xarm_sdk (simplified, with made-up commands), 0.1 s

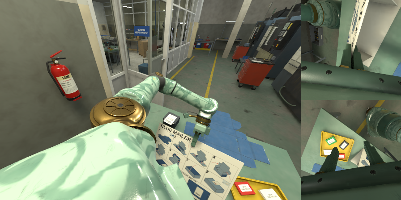R 435 -190 402, 0 -1 -100, -100 0 0, 60. L 356 293 243, -39 -31 -87, 68 53 -50, 3. Base. Head 72 36. Camera 46 83 746, 25 77 -59, 95 -31 0
right.set_servo_cartesian([434.7, -190.0, 401.8, 180.0, -0.5, -90.0])
right.set_gripper_position(464)
left.set_servo_cartesian([356.0, 293.2, 243.1, -150.0, 0.2, 128.2])
left.set_gripper_position(22)
base.move(0.0, 0.0, 0.0)
head.move(71.9, 36.0)

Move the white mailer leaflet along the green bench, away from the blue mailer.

right.set_servo_cartesian([434.5, -190.2, 401.8, 180.0, -0.4, -90.1])
left.set_servo_cartesian([354.0, 295.2, 258.7, -150.0, 0.2, 127.7])
left.set_gripper_position(8)
base.move(0.0, 0.1, 0.0)
